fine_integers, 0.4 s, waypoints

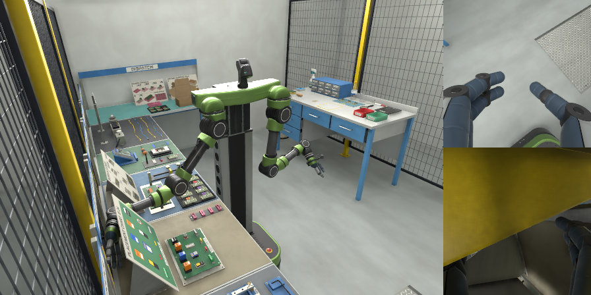R 436 -870 939, 80 -17 -57, -56 14 -82, 125, tips 0 -75 146, 12 60 147, -12 74 147. L 169 552 809, 33 51 -79, 78 -62 -6, 35, tips 0 26 146, 12 -25 147, -12 -25 146. Base. Camera 1425 -790 1866, -82 37 -43, 43 90 -5
43557,-86969,93881,-14635,18529,-9425,12455,0,-7497,14558,1151,5960,14688,-1151,7376,14672,16864,55238,80858,-24387,-11521,-7801,3464,0,2643,14564,1152,-2527,14661,-1151,-2533,14633,0,0,0

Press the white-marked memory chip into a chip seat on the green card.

43721,-86778,94230,-14346,18775,-9018,12494,0,-7487,14603,1152,5957,14683,-1151,7372,14664,16845,55240,80860,-24388,-11522,-7801,3488,0,2637,14499,1152,-2579,14632,-1151,-2535,14605,-2,2,0
